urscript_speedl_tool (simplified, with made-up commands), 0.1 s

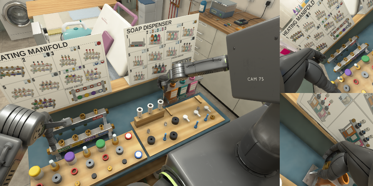R 130 665 729, 0 100 0, -46 0 89, 29, tips 13 17 105, 19 58 105, 5 61 105, -8 34 55, -18 33 50. L -262 464 299, 0 100 0, 45 0 -89, 81, tips 13 10 103, 18 -89 104, 3 -90 105, -11 -90 102, -24 -88 86. Base. Camera 794, 1 69 72, 100 -1 0

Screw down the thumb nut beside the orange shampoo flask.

right: speedl(in_tool([-0.064, 0.000, 0.002, 0.00, 0.00, 0.00]), a=5)
right: rq_move(157)
right: set_thumb([0.000, 0.000, 0.000])
right: set_index([0.000, 0.000, 0.000])
right: set_middle([0.000, 0.000, 0.000])
right: set_ring([0.000, 0.000, 0.000])
right: set_little([0.000, 0.000, 0.000])
left: speedl(in_tool([0.005, 0.004, -0.003, 0.00, 0.00, 0.00]), a=5)
left: rq_move(0)
left: set_thumb([0.000, 0.000, 0.000])
left: set_index([0.000, 0.000, 0.000])
left: set_middle([0.000, 0.000, 0.000])
left: set_ring([0.000, 0.000, 0.000])
left: set_little([0.000, 0.000, 0.000])
set_base([0.000, 0.000, 0.00])
